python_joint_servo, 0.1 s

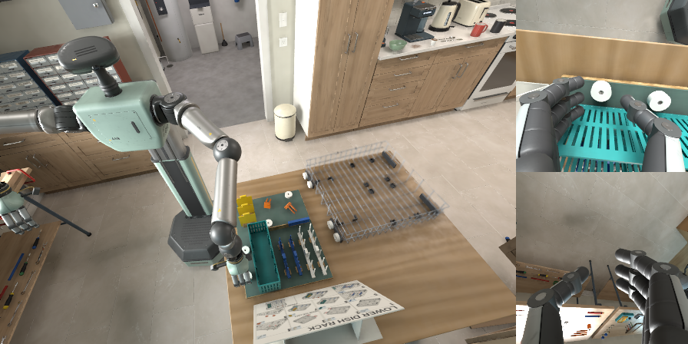R joints 134 69 -120 128 -81 6 107, 469 -341 302, 28 0 -96, 73 65 22, 35, tips 0 -27 144, 23 26 146, 0 25 146, -23 26 146. L joints 85 45 -105 56 -71 6 112, 624 461 75, 4 1 -100, -98 -17 -4, 48, tips 0 34 145, 23 -32 146, 0 -32 147, -23 -32 147. Torso joints 837. Base. Camera 934 606 1014, -66 -5 -75, 3 100 -10
right.servo_j([2.345, 1.211, -2.087, 2.240, -1.421, 0.097, 1.861])
right.gripper.move(0.035)
right.move_thumb(0.000, -0.027, 0.144)
right.move_index(0.023, 0.026, 0.146)
right.move_middle(0.000, 0.025, 0.146)
right.move_ring(-0.023, 0.026, 0.146)
left.servo_j([1.491, 0.794, -1.829, 0.970, -1.234, 0.106, 1.951])
left.gripper.move(0.048)
left.move_thumb(0.000, 0.034, 0.145)
left.move_index(0.023, -0.032, 0.146)
left.move_middle(0.000, -0.032, 0.147)
left.move_ring(-0.023, -0.032, 0.147)
torso.move(0.837)
base.move(0.000, 0.000, 0.000)

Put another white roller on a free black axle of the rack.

right.servo_j([2.344, 1.210, -2.087, 2.239, -1.420, 0.097, 1.860])
right.move_thumb(0.000, -0.027, 0.145)
left.servo_j([1.441, 0.762, -1.833, 0.903, -1.191, 0.118, 1.926])
left.gripper.move(0.049)
left.move_middle(0.000, -0.032, 0.146)
